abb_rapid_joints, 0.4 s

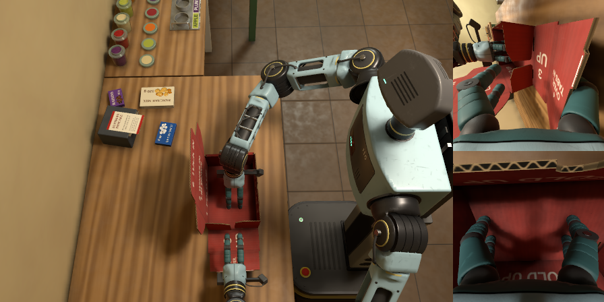R joints 60 20 -78 90 62 -91 -24, 448 -31 874, 1 0 -100, -1 100 0, 112, tips 19 -66 131, 19 67 131, -19 66 131, -19 -67 131. L joints 16 49 -24 88 114 -75 -86, 450 189 919, 2 -89 -45, 0 45 -89, 84, tips 18 50 131, 19 -50 131, -19 -50 131, -19 50 131. Torso joints 740. Base. Camera 439 514 2184, 2 -46 -89, -100 0 -3
T_ROB_R: MoveAbsJ [60.3,19.6,-77.8,89.9,61.8,-91.0,-23.7], vmax, fine, tool0;
T_ROB_R: g_MoveTo 111.7;
T_ROB_R: Set_thumb [18.6,-66.5,130.7];
T_ROB_R: Set_index [18.6,66.5,130.7];
T_ROB_R: Set_middle [-18.6,66.3,130.6];
T_ROB_R: Set_ring [-18.6,-66.6,130.9];
T_ROB_L: MoveAbsJ [16.2,49.0,-23.8,87.9,114.2,-75.2,-86.5], vmax, fine, tool0;
T_ROB_L: g_MoveTo 83.9;
T_ROB_L: Set_thumb [18.4,50.2,131.3];
T_ROB_L: Set_index [18.6,-49.9,131.2];
T_ROB_L: Set_middle [-18.6,-49.8,130.9];
T_ROB_L: Set_ring [-18.6,50.5,130.7];
Set_torso [739.7];
Set_base [0.0,0.0,0.0];

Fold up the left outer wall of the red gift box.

T_ROB_R: MoveAbsJ [59.5,19.4,-78.5,88.6,61.3,-89.8,-24.4], vmax, fine, tool0;
T_ROB_R: g_MoveTo 102.2;
T_ROB_R: Set_thumb [18.4,-61.4,132.7];
T_ROB_R: Set_index [18.6,63.5,132.7];
T_ROB_R: Set_middle [-18.6,64.6,131.2];
T_ROB_R: Set_ring [-18.6,-61.7,133.0];
T_ROB_L: MoveAbsJ [16.5,46.8,-23.1,91.3,115.7,-73.6,-83.4], vmax, fine, tool0;
T_ROB_L: g_MoveTo 86.1;
T_ROB_L: Set_thumb [18.4,51.5,131.3];
T_ROB_L: Set_index [18.6,-50.2,131.1];
T_ROB_L: Set_middle [-18.6,-50.1,130.9];
T_ROB_L: Set_ring [-18.6,51.4,131.5];
Set_torso [738.6];
Set_base [0.2,0.0,0.0];
